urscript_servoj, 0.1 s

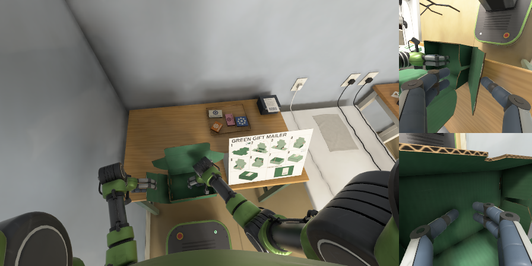R joints -30 -2 74 -9 -78 -62, 365 -6 28, -5 48 -87, -4 87 49, 25, tips 0 -21 145, 12 21 146, -12 21 147. L joints 14 -17 107 -3 -91 -101, 338 209 148, 1 -61 -79, -6 79 -61, 57, tips 0 37 146, 12 -36 147, -12 -37 147. Torso joints 833. Base. Camera 95 -5 1023, 51 -5 -86, -10 -99 0
servoj([-0.5183, -0.0321, 1.2868, -0.1614, -1.3665, -1.0739]) # right
rq_move(205) # right
set_thumb([0.000, -0.021, 0.145]) # right
set_index([0.012, 0.021, 0.146]) # right
set_middle([-0.012, 0.021, 0.147]) # right
servoj([0.2523, -0.2926, 1.8657, -0.0489, -1.5961, -1.7696]) # left
rq_move(141) # left
set_thumb([0.000, 0.037, 0.146]) # left
set_index([0.012, -0.036, 0.147]) # left
set_middle([-0.012, -0.037, 0.147]) # left
set_torso([0.833])
set_base([0.000, 0.000, 0.0000])

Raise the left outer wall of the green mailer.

servoj([-0.5126, -0.0238, 1.2476, -0.1579, -1.3410, -1.0777]) # right
rq_move(142) # right
set_thumb([0.000, -0.052, 0.148]) # right
set_index([0.012, 0.020, 0.146]) # right
servoj([0.3628, -0.2398, 1.8097, -0.1585, -1.5982, -1.8714]) # left
rq_move(138) # left
set_thumb([0.000, 0.038, 0.146]) # left
set_index([0.012, -0.037, 0.147]) # left
set_torso([0.832])
set_base([0.000, 0.000, 0.0001])
